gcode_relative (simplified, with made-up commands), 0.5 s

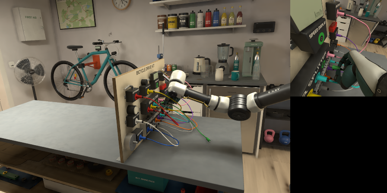R 483 -673 168, 45 -18 -88, -54 -84 -11, 1, tips 17 35 106, 19 56 108, 7 45 63, -10 43 56, -22 42 51. Base. Camera 672 433 560, -7 -96 -29, -99 8 -5

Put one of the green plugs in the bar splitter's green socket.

G91 G1 X0.5 Y-0.3 Z-0.3 A-0.2 B0.1 C0.1 S0.0
M100 (thumb) 0.2 -5.2 3.0
M100 (index) -0.9 3.9 2.4
